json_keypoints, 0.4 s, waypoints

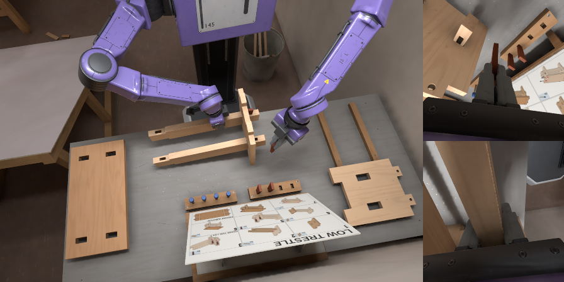R 361 -75 95, 1 19 -98, -100 2 0, 28. L 539 72 238, 10 -26 -96, 91 42 -2, 8. Base. Camera 819 -171 1031, -39 4 -92, 20 98 -4
{"right": {"points": [360.7, -98.5, 213.2, 385.7, -75.8, 95.5, 337.3, -74.6, 95.4]}, "left": {"points": [526.6, 103.0, 353.4, 551.6, 77.6, 238.0, 526.4, 66.0, 238.4]}, "base": [0.0, 0.0, 0.000]}

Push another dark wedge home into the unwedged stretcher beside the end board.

{"right": {"points": [360.7, -97.9, 216.0, 371.7, -75.5, 98.2, 351.7, -75.1, 98.1]}, "left": {"points": [491.3, 90.1, 366.4, 503.7, 51.4, 253.1, 483.8, 49.7, 253.3]}, "base": [0.1, 0.0, 0.000]}
